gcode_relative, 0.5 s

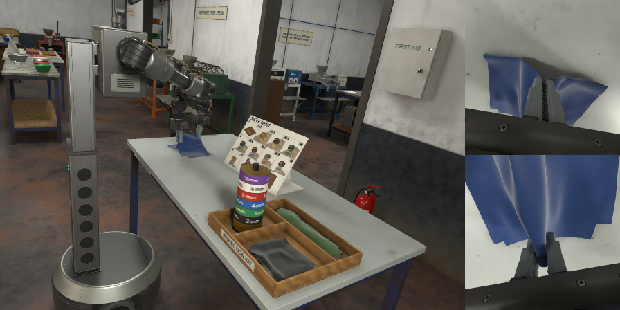R 400 112 66, 10 3 -99, 31 -95 0, 12. L 535 158 80, -10 -3 -99, 34 -94 0, 4. Base. Camera -228 -1581 654, 47 81 -34, 88 -46 12

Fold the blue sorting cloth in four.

T1 G91 G1 X-0.7 Y-0.3 Z2.4 A0.0 B0.0 C0.0 S23.8
T2 G91 G1 X-0.1 Y-0.3 Z1.5 A0.0 B0.0 C0.0 S0.0
